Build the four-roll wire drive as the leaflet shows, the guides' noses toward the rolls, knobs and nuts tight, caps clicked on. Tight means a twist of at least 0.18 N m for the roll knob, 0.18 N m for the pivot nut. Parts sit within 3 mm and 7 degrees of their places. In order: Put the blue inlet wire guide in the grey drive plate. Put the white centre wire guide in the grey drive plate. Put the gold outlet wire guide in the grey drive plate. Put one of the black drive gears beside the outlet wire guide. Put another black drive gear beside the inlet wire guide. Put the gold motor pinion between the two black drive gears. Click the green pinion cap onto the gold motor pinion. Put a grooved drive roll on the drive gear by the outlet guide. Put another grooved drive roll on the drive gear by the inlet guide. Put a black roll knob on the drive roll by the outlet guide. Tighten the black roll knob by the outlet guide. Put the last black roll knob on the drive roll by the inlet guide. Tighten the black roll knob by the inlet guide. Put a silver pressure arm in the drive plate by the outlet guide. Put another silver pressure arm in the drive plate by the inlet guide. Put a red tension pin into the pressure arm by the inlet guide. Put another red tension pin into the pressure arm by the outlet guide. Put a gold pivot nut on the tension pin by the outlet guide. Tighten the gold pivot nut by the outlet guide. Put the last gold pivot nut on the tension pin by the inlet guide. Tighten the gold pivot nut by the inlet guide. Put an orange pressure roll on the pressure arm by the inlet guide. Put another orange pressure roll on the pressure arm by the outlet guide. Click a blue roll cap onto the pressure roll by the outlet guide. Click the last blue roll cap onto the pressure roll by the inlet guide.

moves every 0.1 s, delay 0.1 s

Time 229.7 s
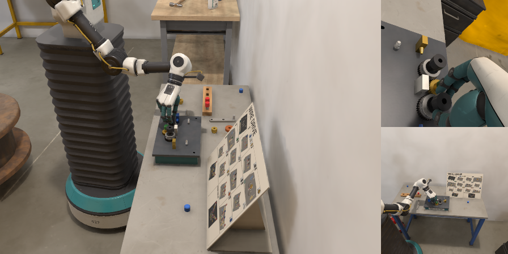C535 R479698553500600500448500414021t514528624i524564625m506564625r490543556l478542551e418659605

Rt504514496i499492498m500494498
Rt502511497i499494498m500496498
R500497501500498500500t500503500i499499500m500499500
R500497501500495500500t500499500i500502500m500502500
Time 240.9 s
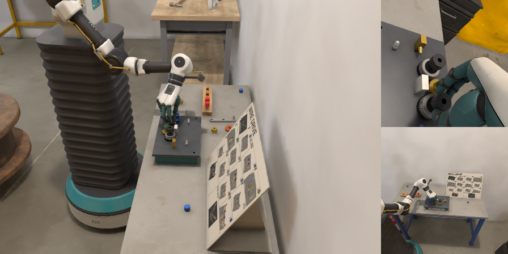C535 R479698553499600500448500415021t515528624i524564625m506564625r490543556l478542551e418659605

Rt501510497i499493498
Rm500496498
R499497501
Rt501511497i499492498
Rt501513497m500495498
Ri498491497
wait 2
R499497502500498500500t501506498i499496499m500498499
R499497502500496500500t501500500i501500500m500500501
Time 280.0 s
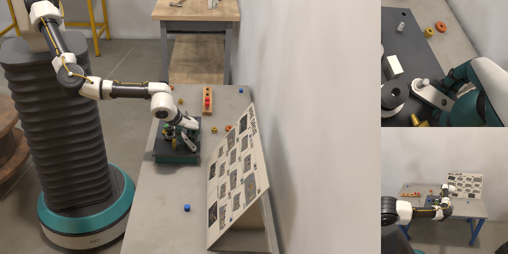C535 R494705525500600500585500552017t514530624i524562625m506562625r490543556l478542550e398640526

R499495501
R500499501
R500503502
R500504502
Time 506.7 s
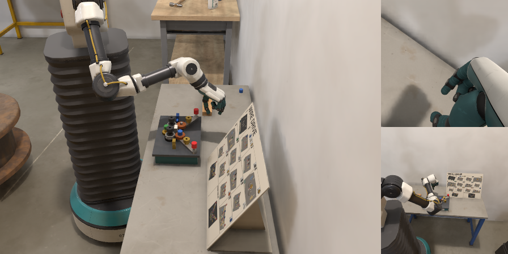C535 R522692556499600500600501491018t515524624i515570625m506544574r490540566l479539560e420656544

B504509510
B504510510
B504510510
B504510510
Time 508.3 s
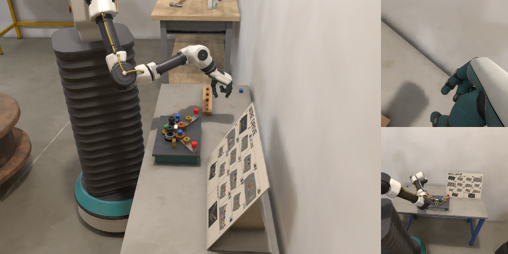C535 R533692589499600500600501503018t515524624i515570625m506544574r490540566l479539560e433656565

B502505505
B502505505
B502504504
B501503503
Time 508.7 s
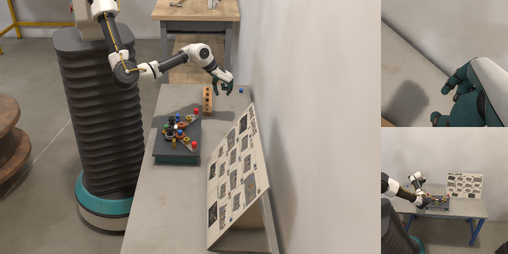C535 R534692595499600500600501505018t515524624i515570625m506544574r490540566l479539560e434656569

B501502502
hold
hold
hold
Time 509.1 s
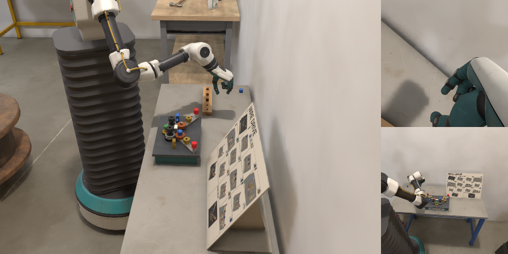C535 R535692597499600500600501505018t515524624i515570625m506544574r490540566l479539560e435656570

hold
hold
hold
hold
hold
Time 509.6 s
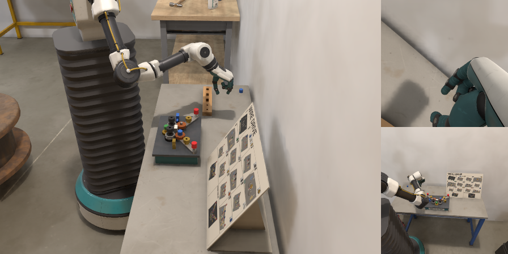C535 R535692597499600500600501505018t515524624i515570625m506544574r490540566l479539560e435656570

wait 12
R500499500500502500500
R502504493500509499500
R505510486500518499500
R507515481500527499500
R508516480499532500500
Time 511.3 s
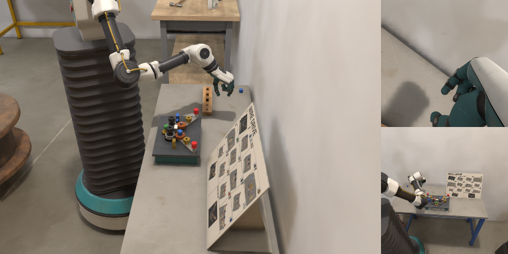C535 R536694593500600500600500493018t515524624i515570625m506544574r490540566l479539560e435658572

R508517480499533500500
R507518480499532500500
R505519484499524500500
R503518490499515500500
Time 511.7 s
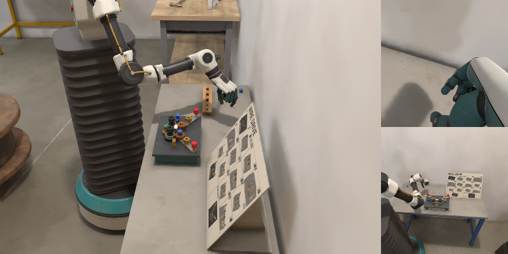C535 R539701585500600500587501451018t515524624i515570625m506544574r490540566l479539560e438662582

R501511496
R500504499500502499500
hold
hold
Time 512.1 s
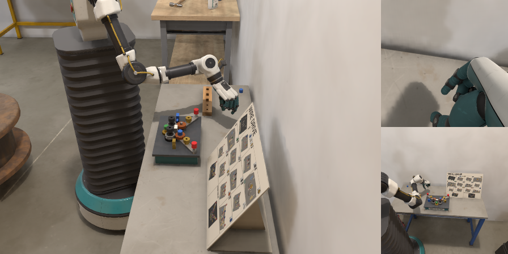C535 R540707582500600500580500440018t515524624i515570625m506544574r490540566l479539560e440663586

R499498501
hold
B500500501
B500501508
B499502521
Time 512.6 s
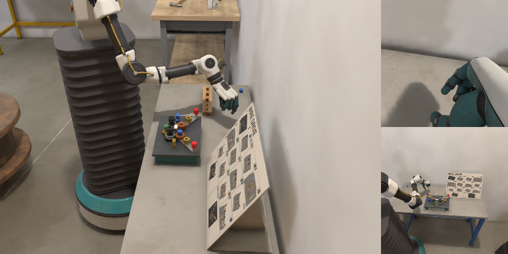C535 R540707582500600500580500440018t515524624i515570625m506544574r490540566l479539560e439663586

B498503536
B498505550
B498506560
B498506567
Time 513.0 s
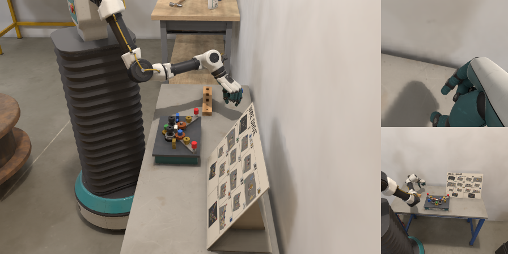C535 R547707602500600500587500451018t515524624i515570625m506544574r490540566l479539560e445663592

B498506570
B497506570
B497506567
B498506560
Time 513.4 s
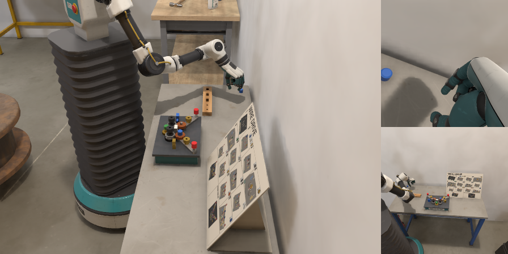C535 R553707634500600500595500468018t515524624i515570625m506544574r490540566l479539560e456663607

B498505548
B499503536
B499502522
hold
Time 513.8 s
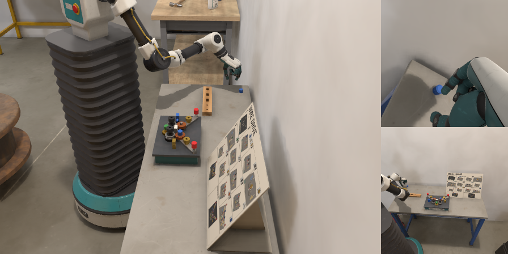C535 R552707661500600500599500483018t515524624i515570625m506544574r490540566l479539560e461663618

hold
hold
hold
hold
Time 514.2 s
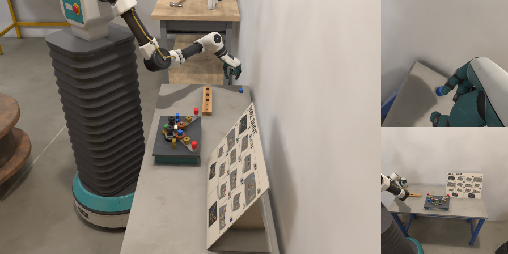C535 R552707662500600500599500484018t515524624i515570625m506544574r490540566l479539560e461663619

R504491497500504500500
R510486492500510500500
R515487489500521500500
R516494488499530500500
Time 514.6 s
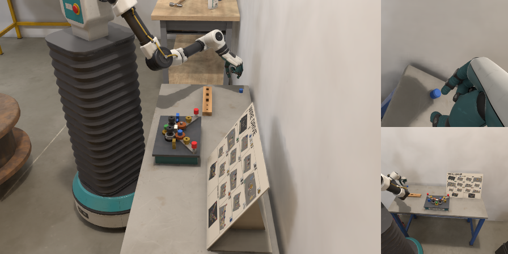C535 R554704660500600500598500478018t515524624i515570625m506544574r490540566l479539560e463662620

R516498490499535500500
R515500490499535500500
R512505491500528500500
R510510492500519499500
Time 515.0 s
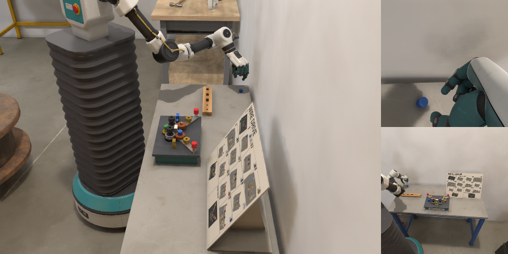C535 R562704655500600500575500434018t515524624i515570625m506544574r490540566l479539560e470659632

R505508495500510500500
R501502498
hold
R498498500
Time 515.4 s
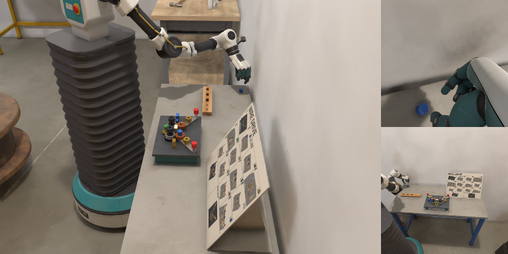C535 R564707653499600500566501425018t515524624i515570625m506544574r490540566l479539560e474657638

hold
R499502501499500499500
R499510503
R499518504
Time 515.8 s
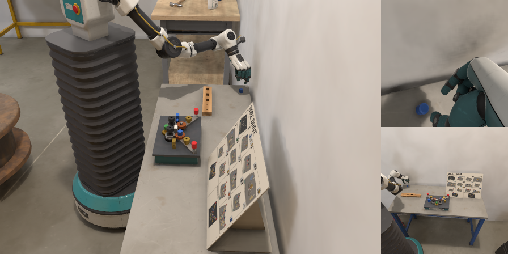C535 R564707653500600500566500425018t515524624i515570625m506544574r490540566l479539560e473657638

R499524503
R499525501
R498521500
R499513500
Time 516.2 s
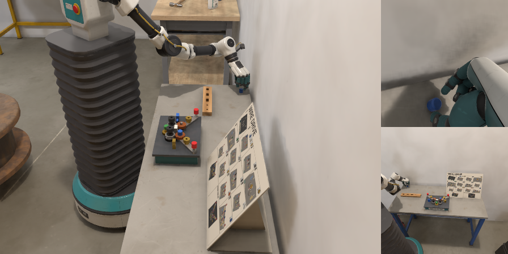C535 R564718655500600499566500425018t515524624i515570625m506544574r490540566l479539560e473657643

hold
hold
hold
hold
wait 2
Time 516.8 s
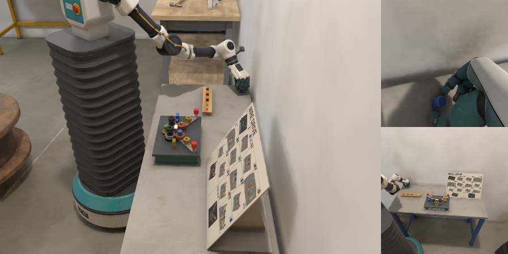C535 R564721655500600500566499425018t515524624i515570625m506544574r490540566l479539560e473656644

R498498499
hold
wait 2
Rt499504500i500496500
hold
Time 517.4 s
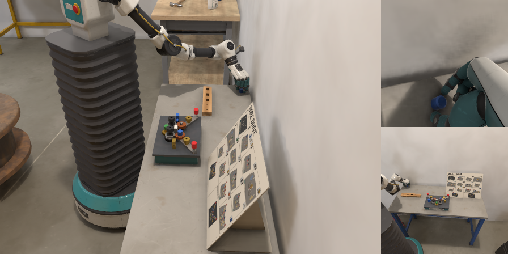C535 R564721654500600500566499425017t515524624i515570625m506544574r490540566l479539560e473656644

Rt500504500i500496500
Rt500503500i500496500
Rt500503500i500496500
Rt500503500i500496500
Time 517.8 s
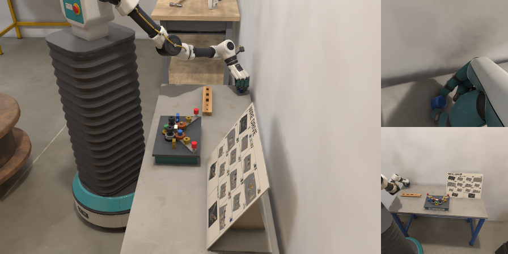C535 R564721654500600499566499425011t515529624i515565625m506544574r490540566l479539560e473656644

Rt500503500i500496500
Rt501500500i500499500
Rt501504498i501495498m500500499r500500499l500500499
Rt501510497i502490497m500500497r500500497l501500497
Rt501512496i502488496
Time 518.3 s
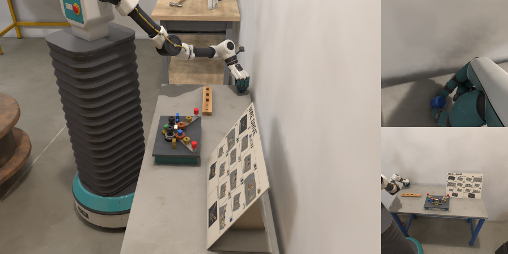C535 R564721654500600500566499425007t515531624i516562625m506544574r490540565l478539559e473656644

Ri501489497m500500497r500500497l501501497
R498491500m500500497r500500497l501500497
R498479500m500500497l500500498
R498464499t500511497i502489496m500500497r500500497l500500498
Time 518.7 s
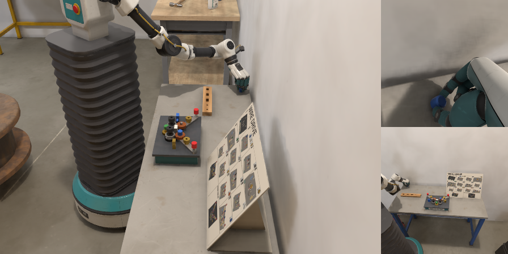C535 R564719655500600499566499425006t516532623i515562625m506544570r490540561l479539555e473657643

R496451498501500500500
R493446496m500500497r500501497l500501498
R490447495
R488456495m500500497l500501498
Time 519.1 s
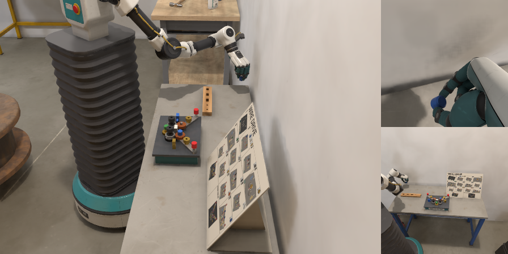C535 R563701654501600500566500425006t515532623i516561625m507544566r490540558l479540553e473657636

R487467494
R489479495t501511497m500501497r499501499l500501499
R493490497
hold
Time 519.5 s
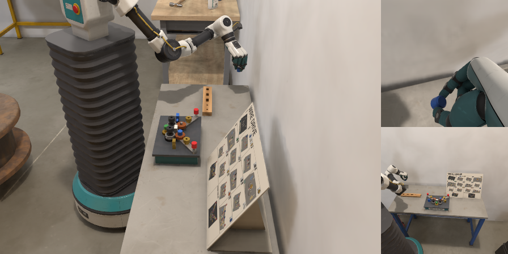C535 R558689651501600500566500425006t515532623i516561625m507545563r490541556l478541551e473657629

Rr500502499
hold
hold
B498501494
B495504482
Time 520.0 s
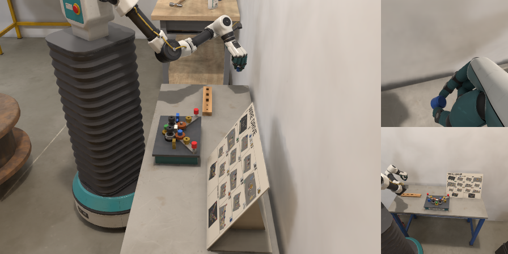C535 R558689651500600500566500425007t515532623i516561625m507545562r490543556l478542551e473657629

R498497500 B492506469
B489509456
B486511446
B483513438
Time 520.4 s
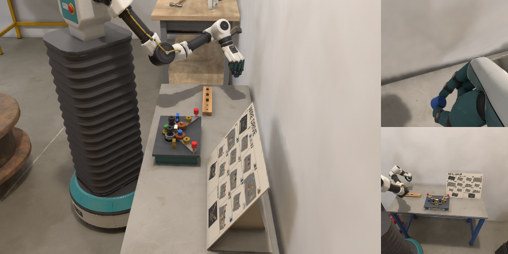C535 R551689632500600500558500418007t515532623i516561625m507545562r490543556l478542551e466657621

B482514431
B482515427
B481516425
B481516425
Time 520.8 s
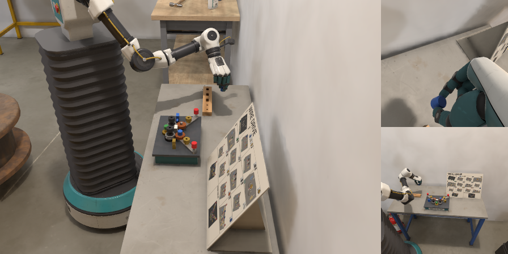C535 R531689597500600500539500408007t515532623i516561625m507545562r490543556l478542551e446657605

B482515428
B482514432
B484512441
Rt502511497 B487510450
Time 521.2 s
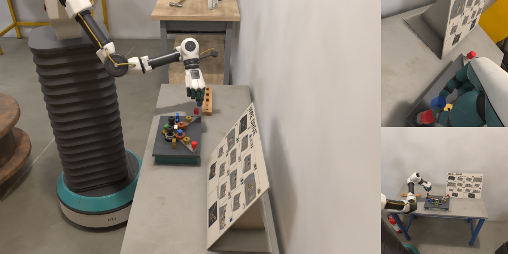C535 R504689567501600500519500402007t515532623i516561625m507545562r490543556l478542551e422657592

B490508461
B493505473
B497502487
hold
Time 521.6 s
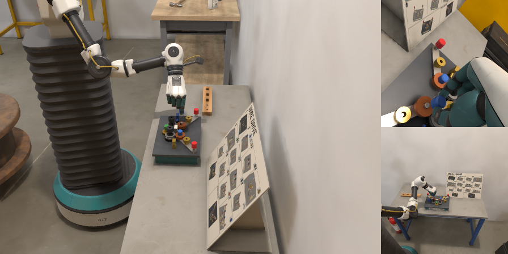C535 R488689554501600500508500400007t516532624i516561625m507545562r490543556l478542551e407657587

hold
hold
hold
hold
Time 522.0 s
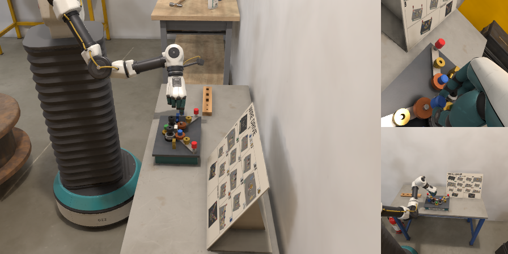C535 R489689553500600500508500400007t516532624i516561625m507545562r490543556l478542551e407657587

hold
hold
hold
R500504499
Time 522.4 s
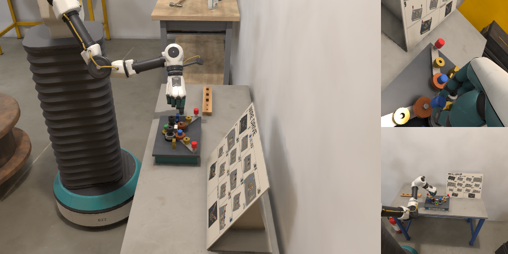C535 R489689554500600500508500400007t516532624i516561625m507545562r490543556l478542551e407657587

R500510498
R500513499500501500500
R499512500
R499507500
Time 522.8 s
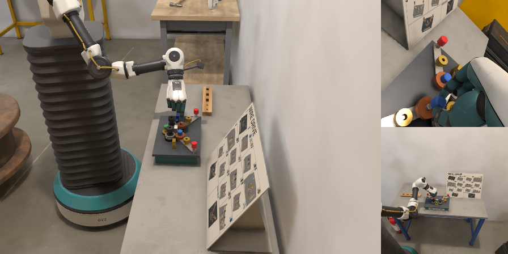C535 R489694553500600500507500400007t516532624i516561625m507545562r490543556l478542551e407658588

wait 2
R499498501
hold
R499499501
R498501501
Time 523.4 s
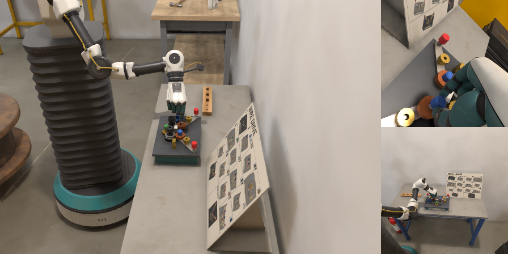C535 R489695553500600500507500400007t516532624i516561625m507545562r490543556l478542551e407658588

R498504501
R498505501
R498504501
R498504501
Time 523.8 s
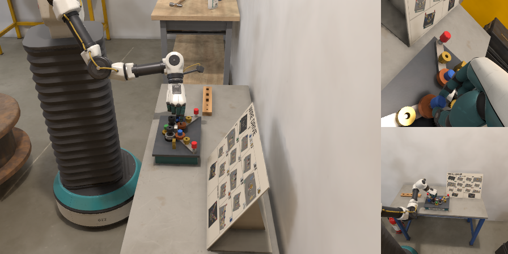C535 R489697553500600500507500400007t516532624i516561625m507545562r490543556l478542551e406658588

R499504501
R499505501
R499503501
R499501501
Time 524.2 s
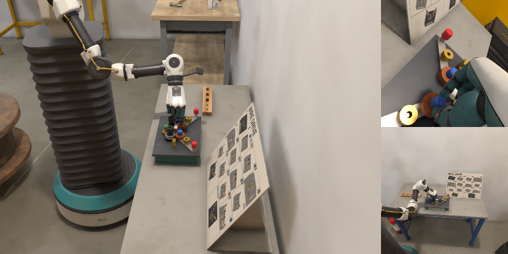C535 R488699553500600500507500400007t516532624i516561625m507545562r490543556l478542551e406659589

hold
hold
hold
Rt501514496i502487496m500500501
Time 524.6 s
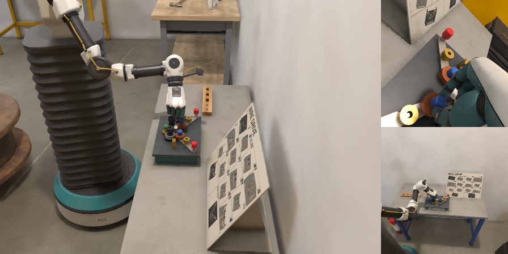C535 R488700553500600500507500400007t516532624i516561625m507545562r490543556l478542551e406659589

R499498501t503523492i504478491r500500501
Rt503529488i505472487
R499500501i504471486
R500501501i504470486
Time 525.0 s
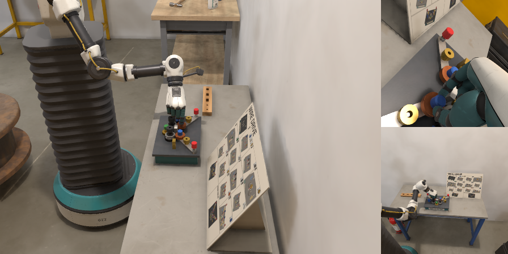C535 R488700553500600500507500400005t515533623i517561625m507545563r490543556l478542551e406659589

R500503501t504528488m500500499r500500499
R499504501t503522491i503477490
R499506501t503517494i503483494r500501499l500501499
R499508501t503520493i504480492
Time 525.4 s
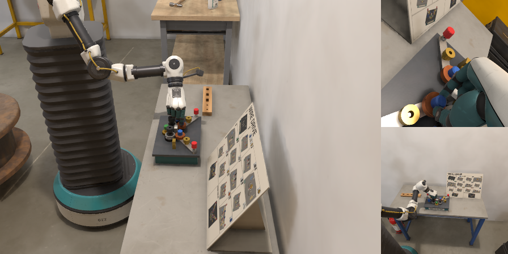C535 R488701553501600500507500400005t515533623i516561625m507545562r490543556l478542551e406659589

R499509501t503523491i504477490
R499509501t503526489i504474488
Rt504529488i503471486
Rt505529488
